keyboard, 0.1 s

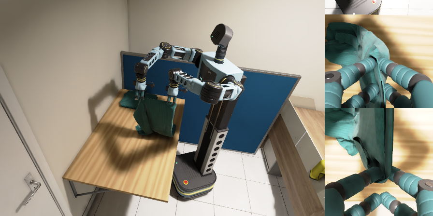R -85 794 1099, 0 100 1, -19 1 -98, 1, tips 18 -4 129, 19 13 132, -19 8 130, -19 -4 127. L 126 794 1060, 0 100 1, -18 1 -98, 0, tips 19 4 132, 19 -11 132, -19 -7 132, -19 9 131. Base. Camera 1259, 5 62 78, 100 -8 0

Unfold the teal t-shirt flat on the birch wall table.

R> s1 x1 B 5 9 0.0
